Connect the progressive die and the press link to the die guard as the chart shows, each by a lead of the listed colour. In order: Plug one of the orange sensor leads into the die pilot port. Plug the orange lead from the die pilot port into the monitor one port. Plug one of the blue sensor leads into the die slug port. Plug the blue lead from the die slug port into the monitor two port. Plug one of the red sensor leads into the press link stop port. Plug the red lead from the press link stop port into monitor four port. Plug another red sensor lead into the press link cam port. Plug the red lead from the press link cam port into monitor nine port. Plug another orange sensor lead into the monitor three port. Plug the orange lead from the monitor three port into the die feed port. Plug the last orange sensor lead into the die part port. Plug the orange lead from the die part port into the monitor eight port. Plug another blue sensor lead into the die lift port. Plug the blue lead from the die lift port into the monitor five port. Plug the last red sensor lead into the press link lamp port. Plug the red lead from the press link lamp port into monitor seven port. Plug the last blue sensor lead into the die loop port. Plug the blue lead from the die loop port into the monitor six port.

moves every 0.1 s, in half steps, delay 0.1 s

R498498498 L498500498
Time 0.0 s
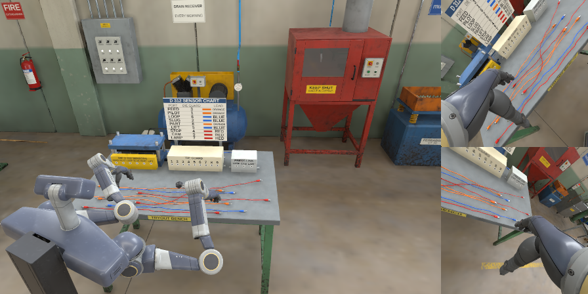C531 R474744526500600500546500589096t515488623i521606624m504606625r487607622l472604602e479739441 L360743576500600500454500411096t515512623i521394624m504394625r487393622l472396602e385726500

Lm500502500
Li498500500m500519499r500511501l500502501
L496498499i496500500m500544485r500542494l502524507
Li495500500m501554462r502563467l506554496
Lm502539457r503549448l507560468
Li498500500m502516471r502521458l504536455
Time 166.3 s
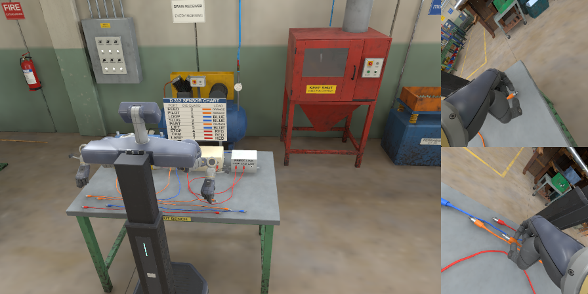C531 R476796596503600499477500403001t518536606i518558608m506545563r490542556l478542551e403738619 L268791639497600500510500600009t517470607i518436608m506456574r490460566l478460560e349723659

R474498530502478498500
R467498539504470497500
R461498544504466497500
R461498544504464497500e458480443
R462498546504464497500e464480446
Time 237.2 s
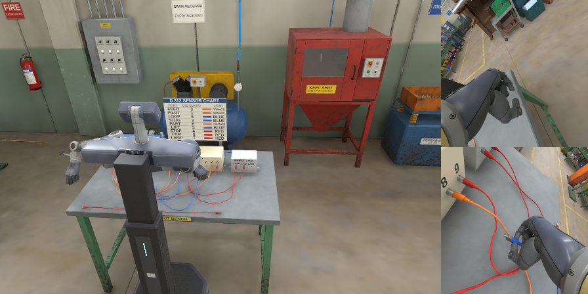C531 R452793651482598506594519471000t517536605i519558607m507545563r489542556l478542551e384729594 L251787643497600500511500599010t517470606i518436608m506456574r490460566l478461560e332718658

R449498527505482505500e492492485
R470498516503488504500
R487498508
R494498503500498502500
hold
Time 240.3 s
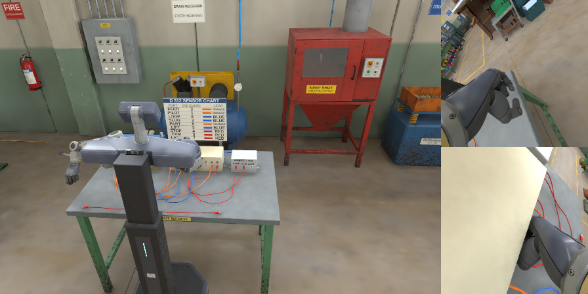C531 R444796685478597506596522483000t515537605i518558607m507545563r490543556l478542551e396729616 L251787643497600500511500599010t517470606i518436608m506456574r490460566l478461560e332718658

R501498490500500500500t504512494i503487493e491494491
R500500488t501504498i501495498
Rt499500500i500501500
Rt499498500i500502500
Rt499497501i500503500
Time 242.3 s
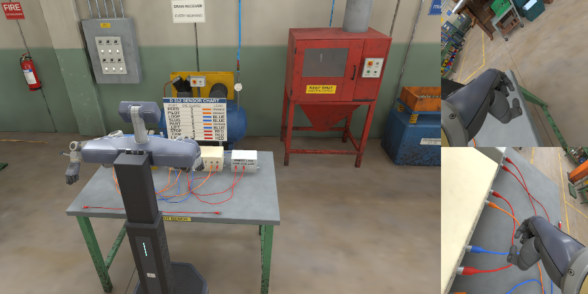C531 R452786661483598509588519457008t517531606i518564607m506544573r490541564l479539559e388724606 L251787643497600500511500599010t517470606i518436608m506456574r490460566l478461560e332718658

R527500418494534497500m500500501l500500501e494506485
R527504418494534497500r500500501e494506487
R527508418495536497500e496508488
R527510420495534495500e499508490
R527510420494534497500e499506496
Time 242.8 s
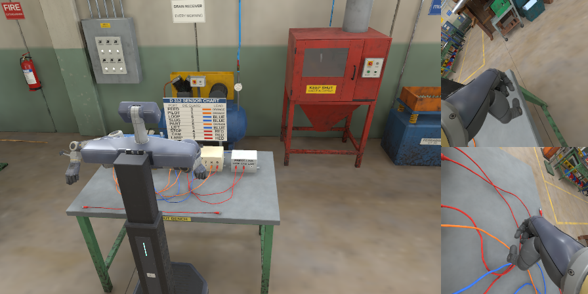C531 R459787639489599509569514429008t517530606i518564607m506543574r490541565l478539560e386726601 L251787643497600500511500599010t517470606i518436608m506456574r490460566l478461560e332718658

R527512418494534497500e502508500
R527516418495534497500e504512499
R527516420495534497500e506514503
R527514420495534497500e509512509
R527514420495534497500e512512514
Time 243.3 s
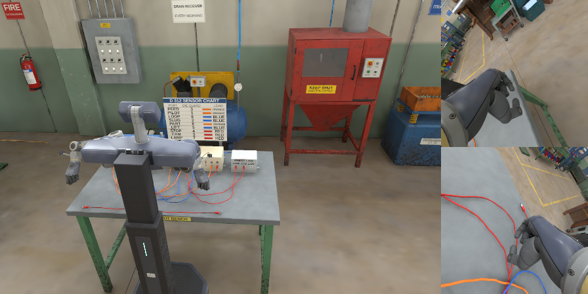C531 R466792617495600507543508410008t517530606i518564607m506543574r490541565l478539560e387729602 L251787643497600500511500599010t517470606i518436608m506456574r490460566l478461560e332718658

R525516420495534497500e515514518
R525516420494534497500e519518524
R527516420494534497500e524520529
R527516420495534497500
R527514420495534497500
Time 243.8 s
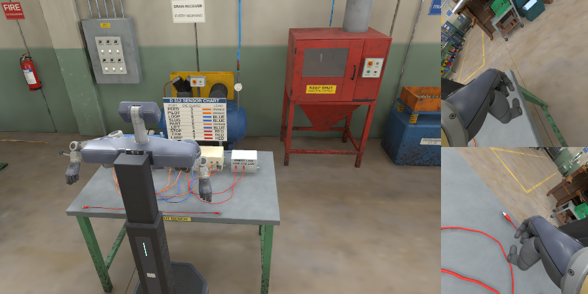C531 R473796597500600504514504401008t517530606i518564607m506543574r490541565l478539560e391733607 L251787643497600500511500599010t517470606i518436608m506456574r490460566l478461560e332718658

R524512428495530497500
R520512441496526499500
R514508458498518498500
R509504477498508498500
R504502487498504500500
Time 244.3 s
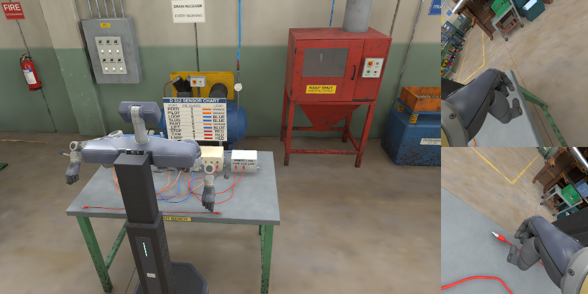C531 R478799581503600500491500400008t517530606i518564607m506543574r490541565l478539560e401740615 L251787643497600500511500599010t517470606i518436608m506456574r490460566l478461560e332718658

hold
R501500496
hold
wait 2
R514512496502502500500
R525522494
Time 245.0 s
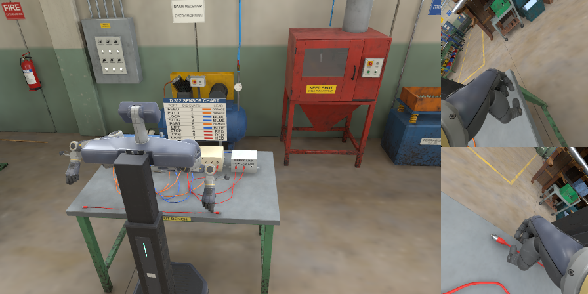C531 R478799580502600499490500401008t517530606i518564607m506543574r490541565l478539560e402741615 L251787643497600500511500599010t517470606i518436608m506456574r490460566l478461560e332718658

R525530494500502500500
R520536495500502500500
R511534494
R503526495
R500514498
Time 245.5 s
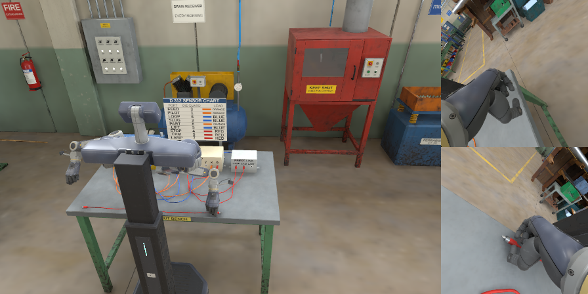C531 R483808579503600500488500401008t517530606i518564607m506543574r490541565l478539560e408747617 L251787643497600500511500599010t517470606i518436608m506456574r490460566l478461560e332718658

Ri500501501
Rt500504501i500497502
hold
Ri500496501
Rt500502500i500496500
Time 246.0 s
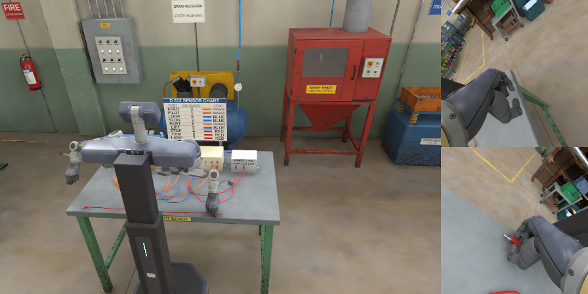C531 R483808578503600499488500401004t517534606i518562607m506543574r490541565l478539560e408747617 L251787643497600500511500599010t517470606i518436608m506456574r490460566l478461560e332718658

Rt500498500i500498501
Rt501504497i501494497m500500499r500500499l500500499
R502508502t502512494i502488494m500500497r500500497l501500497
Rt502518490i503484491m500500497
Rm500500497r500500497l501501497
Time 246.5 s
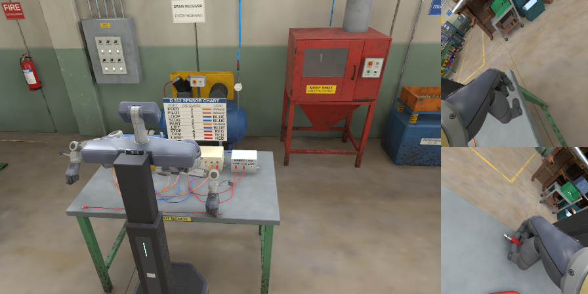C531 R483808579503600500488500401001t518535605i519558606m506543573r490541564l478539558e408747617 L251787643497600500511500599010t517470606i518436608m506456574r490460566l478461560e332718658

Rt502517491i503484492m500500497r500500497l501501497
Rm500500497
Rm500500497r500501497l500500498
Rm500500497l500500498
R500500500
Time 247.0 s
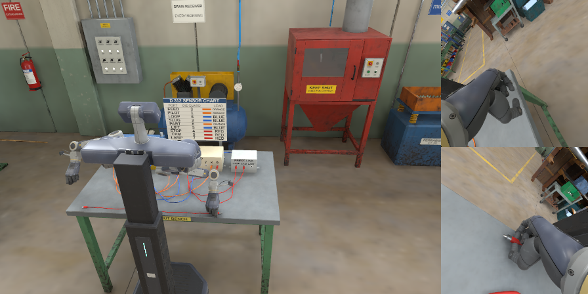C531 R483808579503600500488500401000t517536605i519558606m506543567r490541559l479540554e408747617 L251787643497600500511500599010t517470606i518436608m506456574r490460566l478461560e332718658

R500488500m500500497r500501498l500501498
R504468501
R509444505500496500500
R517444518500486500500t504517490i503484490m500501499r500501498l500501499
R533462534500476500500
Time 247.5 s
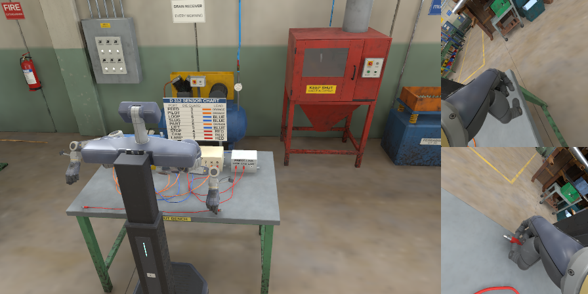C531 R484800580503600500491500400000t517536605i519558607m506544564r490542557l478541552e408745618 L251787643497600500511500599010t517470606i518436608m506456574r490460566l478461560e332718658

R545480546500468500500
R549492550500466500500
R550496552502464500500
R550498552502464500500
R549498550500464500500
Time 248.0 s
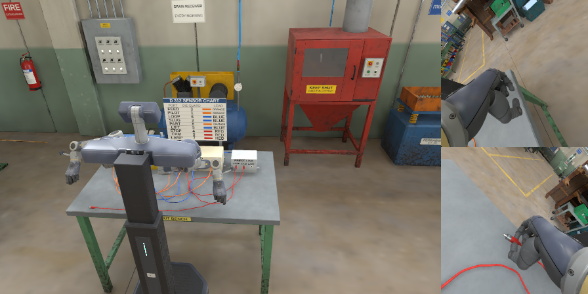C531 R497795594502600501522500402000t518536605i518558607m506544563r490543556l478542551e411749618 L251787643497600500511500599010t517470606i518436608m506456574r490460566l478461560e332718658

R549498550500464498500
R549498550502464498500
R548498552502464500500
R548498552502466500500
R549498550502466500500e524504513
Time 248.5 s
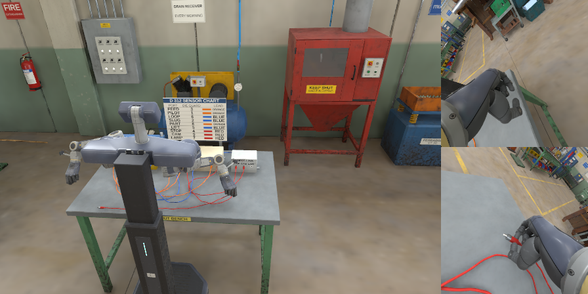C531 R510795609502600502554500416000t518536605i518558607m506544563r490543556l478542551e417752620 L251787643497600500511500599010t517470606i518436608m506456574r490460566l478461560e332718658

R549498550502464500500e524502513
R548498552502464500500e526504513
R549498550500464498500e528506512
R549498550500464498500
R547498550502466500500
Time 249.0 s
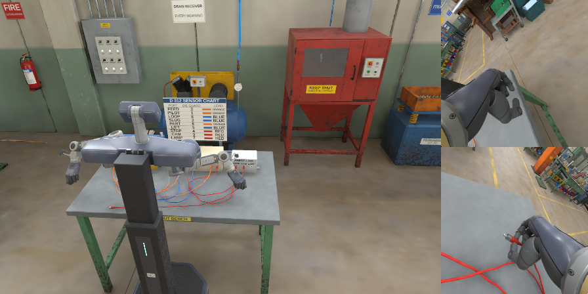C531 R523794624502600502579500439000t518536605i518558607m506544563r490543556l478542551e425753624 L251787643497600500511500599010t517470606i518436608m506456574r490460566l478461560e332718658

R547498550502466500500
R550498552502464498500
R550496552502464498500
R545496546502466500500
R540498541502470500500e533490518
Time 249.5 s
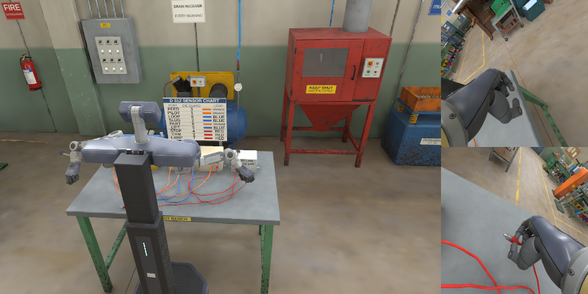C531 R536793639501600503595500468000t518536605i518558607m506544563r490543556l478542551e436753628 L251787643497600500511500599010t517470606i518436608m506456574r490460566l478461560e332718658

R530498530502478498500t502516491
R519498518502488498500
R509500509500494500500
R505500503500496500500
hold
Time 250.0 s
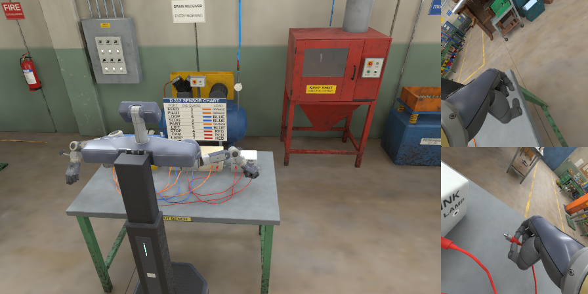C531 R542793645500600503599500483000t518536605i518558607m506544563r490543556l478542551e440751630 L251787643497600500511500599010t517470606i518436608m506456574r490460566l478461560e332718658

R502500498
hold
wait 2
R502500512500498500500
R504502530
R507502550502496500500
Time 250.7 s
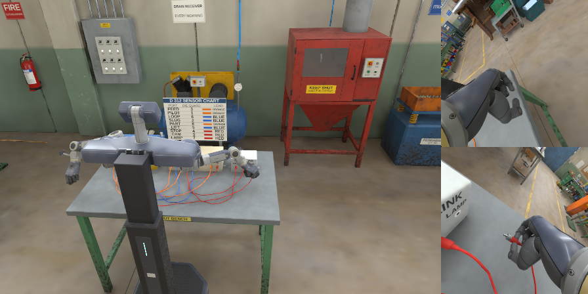C531 R542793647501600503599500484000t518536605i518558607m506544563r490543556l478542551e440751630 L251787643497600500511500599010t517470606i518436608m506456574r490460566l478461560e332718658

R507504566502494500500
R507508566
R508508557500498500500e522482515
R506508544
R505506534
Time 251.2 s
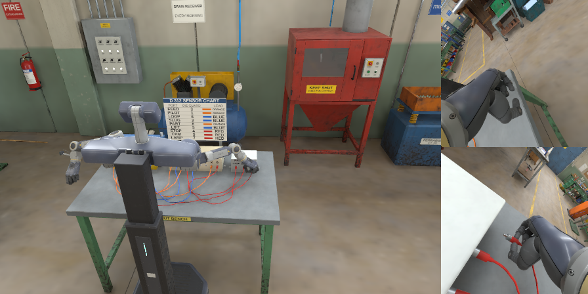C531 R544795664500600503599500488000t518536605i518558607m506544563r490543556l478542551e446747634 L251787643497600500511500599010t517470606i518436608m506456574r490460566l478461560e332718658

R503504524
R503500520
R502498516
R502498514
R500498512
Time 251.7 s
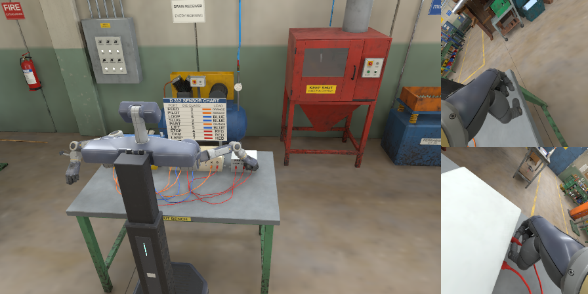C531 R545796671501600503599500487000t518536605i518558607m506544563r490543556l478542551e449746635 L251787643497600500511500599010t517470606i518436608m506456574r490460566l478461560e332718658

R500498514502498500500
R499498518
R497498521
R497498525
R496498529
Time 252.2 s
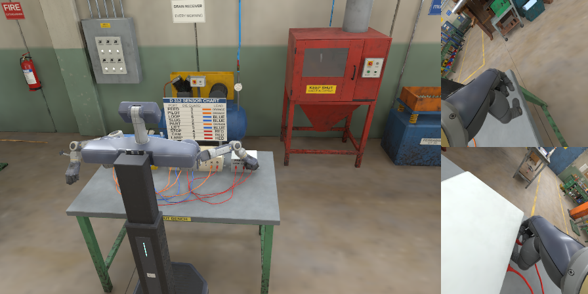C531 R545796672501600503599500487000t516536605i518558607m506544563r490543556l478542551e450746635 L252787643497600500511500599010t517470606i518436608m506456574r490460566l478461560e332718658

Ri504483489
hold
hold
R498498502500498500500 L509500495
R501500490500500500500t504513493i503487493 L521500489500498500500
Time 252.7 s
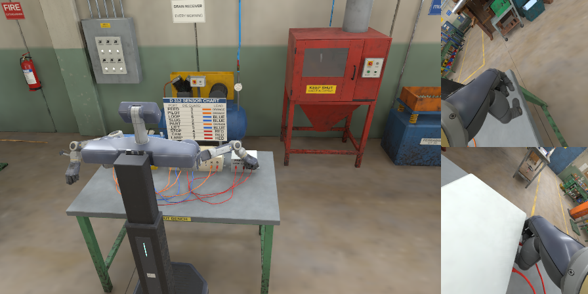C531 R545796673500600504599500487000t515536605i518558607m506544563r490543556l478542551e451746635 L252787643497600500511500599010t517470606i518436608m506456574r490460566l478461560e333718658

R501500490t501504498i501495498 L539502478500496500500
R501500492t499499500i500501500 L556502466500496500500e556494509
Rt499498501i500502500 L573500456500494500500e566496507
R501498492t499497500i500503500 L582500450500494500500e575496504
R500490488t499497501 L586504450500494500500e577496500
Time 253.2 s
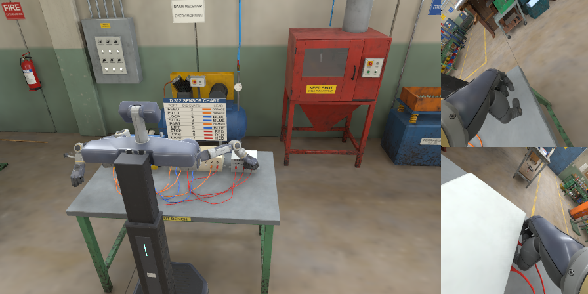C531 R545796673501600504599500487003t516534606i518561608m506544563r490543556l478542551e450746635 L266788635497600500507500600010t517470606i518436608m506456574r490460566l478461560e349717660

R500478486 L586508452500492500500e576496496
R501460478500506500500t500499500i500501500m500500501r500500501l500500501e491482509 L584512452500492500500e571500490
R501452464500512500500t501499499i499501500m500499505r500498504l500499504 L584514450500494498500e569504486
R504464455500522500500i499501500m500500506r500497505l500499503 L582518450500494498500e569500484
R507484449500532500500t502499500i500501500m500500506r500498506l501498505 L582520452500492498500e564502481
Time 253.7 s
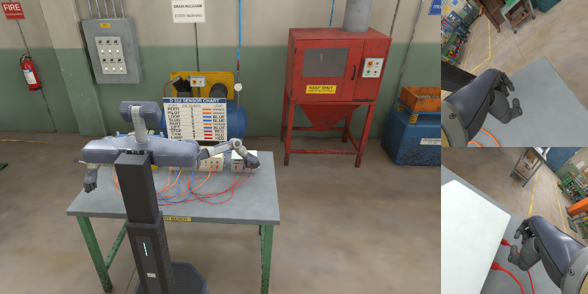C531 R546788667501600504598500482007t516531606i518563608m506544565r490542557l478541552e448744636 L288791623497600501502499600010t517470606i518436608m506456574r490460566l478461560e365717658

R511490446500536500500i500501500m500500506l500500503 L583522454500492498500e564498479
R511494446498536502500t501499501m500500502l500500503 L581524455498494500500e561496475
R511494448498534502500m500500502r500500502 L573522458500494500500
R511496450500534500500m500500502r500500502 L560518463500494498500
R509496450500536500500r500500502l501500501 L539512476
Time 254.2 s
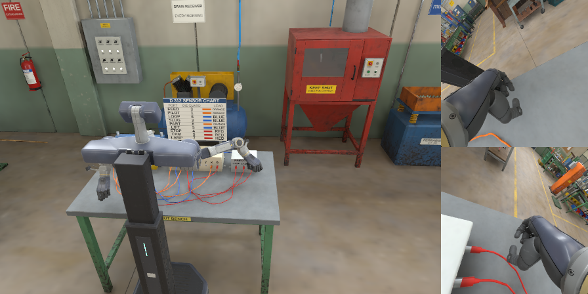C531 R549786652501600503586500449009t517530606i518564608m506544572r490540564l478540558e451743637 L312797610497600500495499600010t517470606i518436608m506456574r490460566l478461560e384717651

R509496450500536500500r500500502 L520508487
R509498450500534500500 L509504493
R510500452498534500500l500499501 L503502495
R510502452498536500500 L502500498
R510502452500536500500e529488504
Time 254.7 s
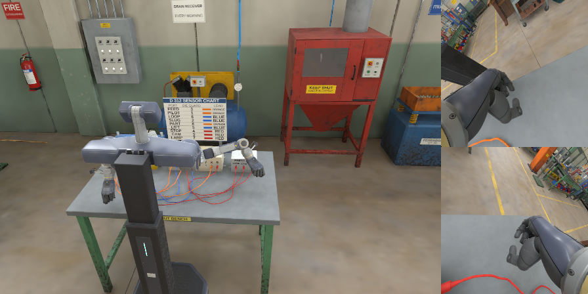C531 R551786640502600502566500425009t517530607i518564608m506544574r490540566l479540559e456743637 L316799607497600500494500600010t517470606i518436608m506456574r490460566l478461560e387717649

R510502452500534500500
R510502452500534500500
R510500452500536500500
R510500452500536502500
R510502452500534502500
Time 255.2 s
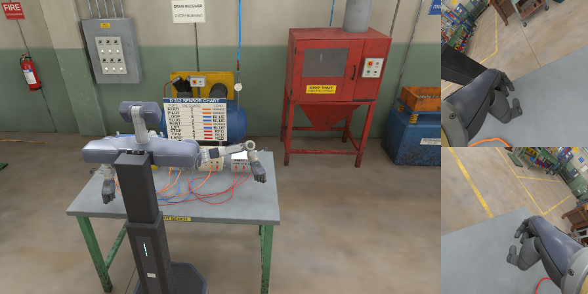C531 R555786626503600501534500406009t517530607i518564608m506544574r490540566l478539559e467740637 L317799607497600500494500600010t517470606i518436608m506456574r490460566l478461560e387717649

R509502450500534500500
R510502452500534500500
R508500454500534500500
R506500459500532500500e537486493
R507500463500526500500e533486493
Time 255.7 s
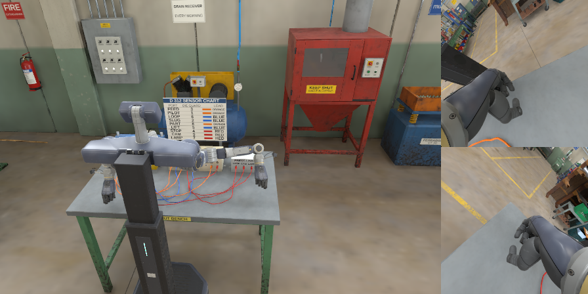C531 R558787613503600500501500400009t517530607i518564608m506544574r490540566l478539559e478738634 L317799607497600500494500600010t517470606i518436608m506456574r490460566l478461560e387717649

R504500473500518500500
R502500484500512500500
R499498492
hold
hold
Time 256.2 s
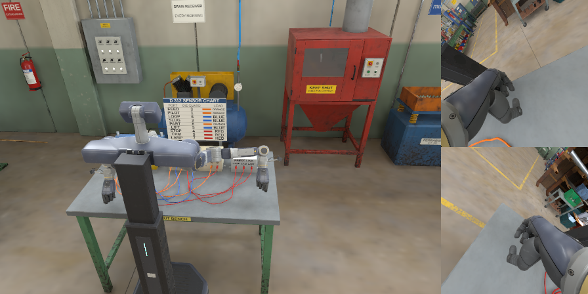C531 R559788608503600500488500401009t517530607i518564608m506544574r490540566l478539559e482737633 L317799607497600500494500600010t517470606i518436608m506456574r490460566l478461560e387717649

hold
hold
hold
R496498499 L495502497
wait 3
R498498498 L498500498
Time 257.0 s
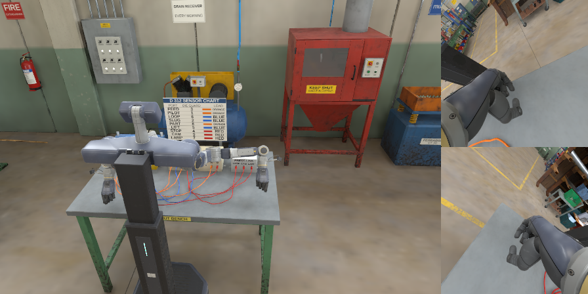C531 R559788608503600500489500401009t517530607i518564608m506544574r490540566l478539559e481737633 L316799607497600500494500600010t517470606i518436608m506456574r490460566l478461560e387717649

B500494500
B500483500
B501472501
B501462501
B501453500
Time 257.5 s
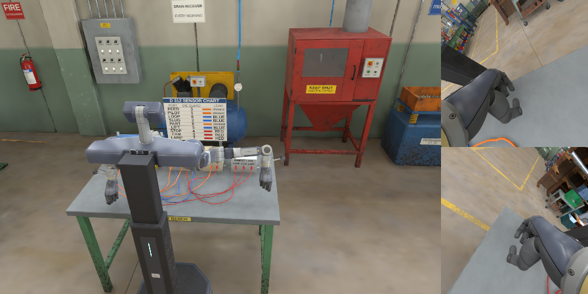C531 R569787607503600500489500401009t517530607i518564608m506544574r490540566l478539559e492737632 L327799605498600500494500600010t517470606i518436608m506456574r490460566l478461560e398717648

B501447500
B501444500
B501443501
B501445501
B501449500
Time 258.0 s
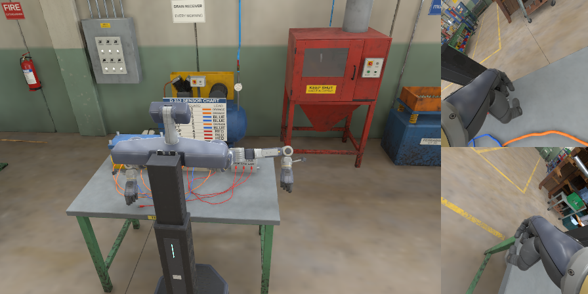C531 R600788604502600500489500401009t517530607i518564608m506544574r490540566l478539559e523737629 L358799601497600500494500600010t517470606i518436608m506456574r490460566l478461560e428717644

B501456500
B501464500
B501474500
B501486500
hold
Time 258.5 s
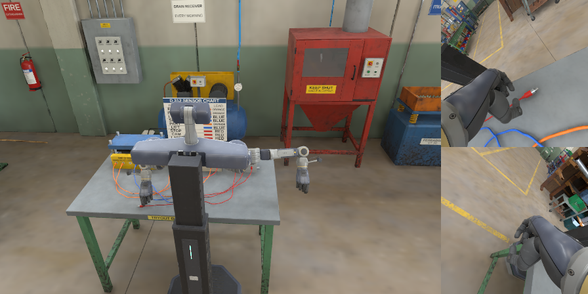C531 R618788602502600500489500401009t517530607i518564608m506544574r490540566l478539559e540737627 L376799600497600500494500600010t517470606i518436608m506456574r490460566l478461560e445717643

hold
hold
hold
hold
hold
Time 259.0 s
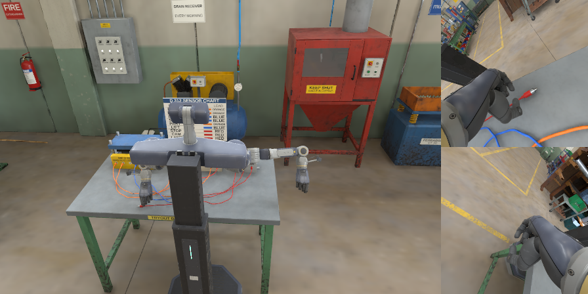C531 R617788602503600500489500401009t517530607i518564608m506544574r490540566l478539559e540737627 L375799600497600500494500600010t517470606i518436608m506456574r490460566l478461560e445717642

hold
hold
hold
hold
L488510498
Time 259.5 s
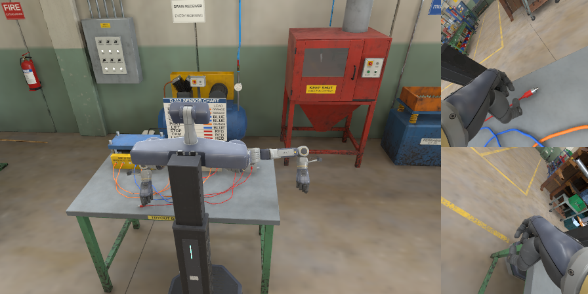C531 R617787602503600500489500401009t517530607i518564608m506544574r490540566l478539559e540737627 L375799600497600500494500600010t517470606i518436608m506456574r490460566l478461560e445717642

L475520497
L473530498500498500500
L478536499
L486534498
L496526497
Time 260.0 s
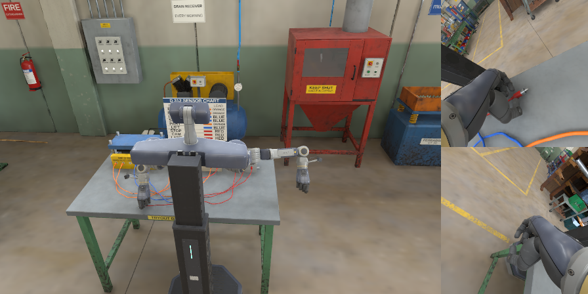C531 R617787602503600500489500401009t517530607i518564608m506544574r490540566l478539559e540737627 L370807600497600500493500600010t517470606i518436608m506456574r490460566l478461560e439724644

L500514498
hold
Lt500496501i500504501
hold
hold
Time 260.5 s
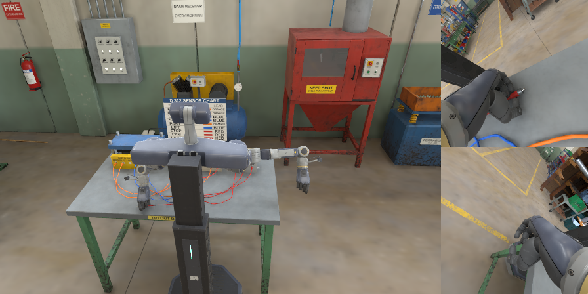C531 R618788602503600500489500401009t517530607i518564608m506544574r490540566l478539559e540737627 L370808599497600499493500600005t517468606i518439607m506456574r490460566l478461560e439725644

Lt500497501i500504501
hold
Lt500500499i500502499l500500499
Lt501492495i501508495m500500498r500500498l501499498
Lt502485491i503514491m500500497r500500497l501500497
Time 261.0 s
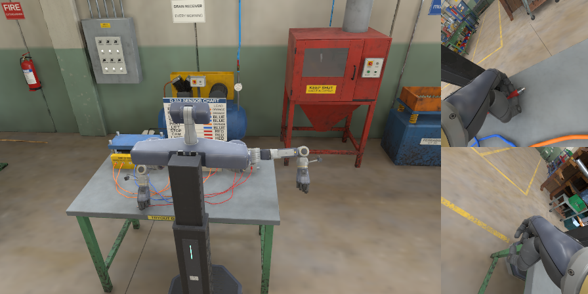C531 R618788602503600500489500401009t517530607i518564608m506544574r490540566l478539559e540737627 L370808599497600499493500600002t517466605i518441606m506456573r490460566l479461559e439725644

Lt502483491i503515492m500500497r500500497l501500497
Li503516492m500500497r500500497
Lm500500497r500500497l501500497
L498504500t503484491m500500497r500500497
Lm500500497r500500497l500500498
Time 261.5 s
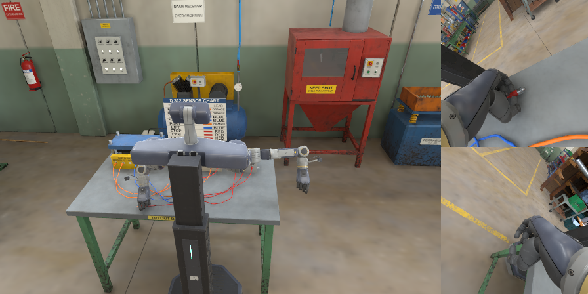C531 R618788602502600500489500401009t517530607i518564608m506544574r490540566l478539559e540737627 L370808599497600499493500600000t517464605i519442606m506456568r490460561l479461555e439725644

Lm500500497r500499497l500500498e503508496
Le519534479
Lm500500497r500499498l500499498e529556464
Le528564456
Le524568450
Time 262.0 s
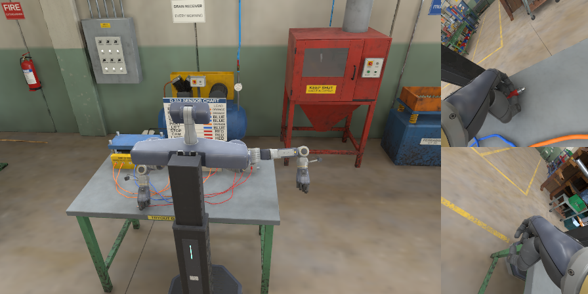C531 R618788602503600500489500401009t517530607i518564608m506544574r490540566l478539559e540737627 L370808599497600499493501600000t518464605i519442606m506456564r490459557l479460552e444735637

Lm500499499r499499499l500499499e519568447
Le513564446
L498502500e507554451
L498490500e502528473
L500474502502502498500e503502494
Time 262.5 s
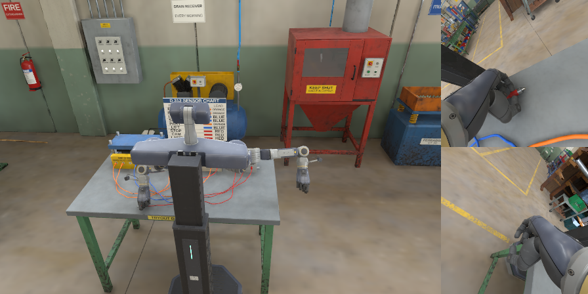C531 R618788602503600500489500401009t517530607i518564608m506544574r490540566l478539559e540737627 L370808599497600499493500600000t518464605i519442606m506455563r490458556l478459551e448750625

L506450503502504498500e512484502
L517440510502510498500
L539454523502522498500
L559476532504532497500
L565490536503536496500
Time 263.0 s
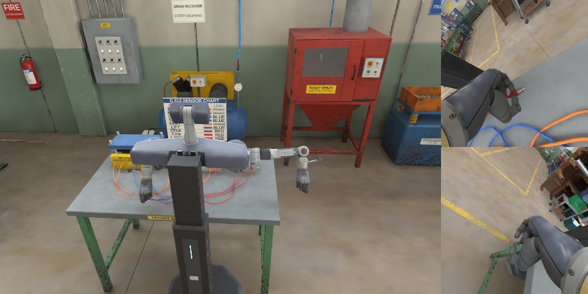C531 R617787602503600500489500401009t517530607i518564608m506544574r490540566l478539559e540737627 L379796605499600502509498600000t518464605i519442606m506455563r490458556l478459551e459743619

L566496538503536496500
L566498538503534496500
L564498538503534496500
L564500538505536495500
L566498538505536495500
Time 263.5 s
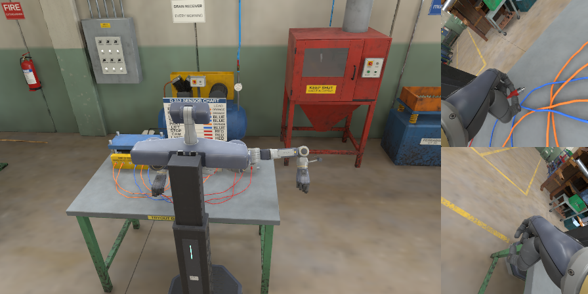C531 R618788602503600500489500401009t517530607i518564608m506544574r490540566l478539559e540737627 L396795615503600504539495592000t518464605i519442606m506455563r490458556l478459551e472736602

L566498540503536496500
L564498540503536496500e517476447
L564498540503534496500
L566498538505534493500
L566498538505536493500e502500453
